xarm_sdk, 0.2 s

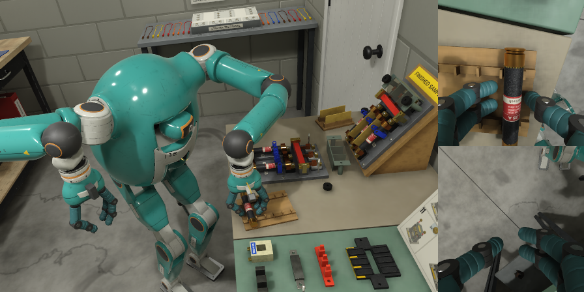R 330 -405 173, 0 0 -100, -5 100 0, 17, tips 0 -17 145, 12 16 146, -12 16 147. L 495 -64 25, 4 6 -100, -62 -78 -7, 30, tips 0 24 145, 12 -23 147, -12 -23 147. Base. Camera 964 -596 772, -59 56 -59, 74 66 -11
right.set_servo_cartesian([330.5, -405.4, 172.8, -180.0, -0.1, -177.2])
right.set_gripper_position(112)
right.move_thumb(0.0, -17.5, 145.3)
right.move_index(11.5, 16.4, 145.9)
right.move_middle(-11.5, 16.1, 147.1)
left.set_servo_cartesian([495.4, -64.4, 24.7, -176.1, 0.2, -38.2])
left.set_gripper_position(200)
left.move_thumb(0.0, 23.7, 145.3)
left.move_index(11.5, -23.2, 146.9)
left.move_middle(-11.5, -22.9, 146.8)
base.move(0.0, 0.0, 0.0)

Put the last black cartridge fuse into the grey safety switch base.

right.set_servo_cartesian([330.3, -405.1, 172.4, -180.0, -0.1, -177.2])
right.set_gripper_position(110)
right.move_thumb(0.0, -16.9, 145.2)
right.move_index(11.5, 15.7, 145.9)
right.move_middle(-11.5, 15.6, 146.8)
left.set_servo_cartesian([495.4, -64.5, 25.0, -176.1, 0.2, -38.2])
left.set_gripper_position(135)
left.move_thumb(0.0, 18.7, 145.3)
left.move_index(11.5, -17.2, 146.9)
left.move_middle(-11.5, -17.9, 146.8)
base.move(0.1, 0.0, 0.0)
